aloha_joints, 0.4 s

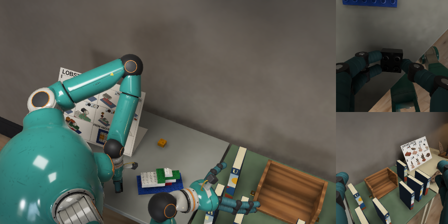R joints 27 74 44 135 -113 83 -52, 427 -381 536, 98 7 -21, 6 -100 -4, 126, tips 0 -75 146, 12 74 147, -12 74 147. L joints 121 29 -123 138 -113 48 30, 241 75 69, 6 3 -100, -29 -96 -4, 25, tips 0 20 144, 12 -22 146, -12 -22 146. Torso joints 468. Base. Camera -77 -911 1439, 34 65 -68, 91 -41 6
[2.114, 0.501, -2.139, 2.404, -1.979, 0.829, 0.521, 0.20, 0.000, 0.020, 0.144, 0.012, -0.022, 0.146, -0.012, -0.022, 0.146, 0.473, 1.300, 0.770, 2.354, -1.968, 1.443, -0.913, 1.00, 0.000, -0.075, 0.146, 0.012, 0.074, 0.147, -0.012, 0.074, 0.147, 0.468, 0.000, 0.000, 0.000]

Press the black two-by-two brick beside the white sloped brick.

[2.243, 0.630, -2.166, 2.232, -1.610, 0.734, 0.036, 0.08, 0.000, -0.010, 0.128, 0.012, 0.005, 0.136, -0.012, 0.004, 0.136, 0.475, 1.302, 0.772, 2.353, -1.966, 1.445, -0.913, 1.00, 0.000, -0.075, 0.146, 0.012, 0.074, 0.147, -0.012, 0.074, 0.147, 0.468, 0.000, 0.000, 0.000]
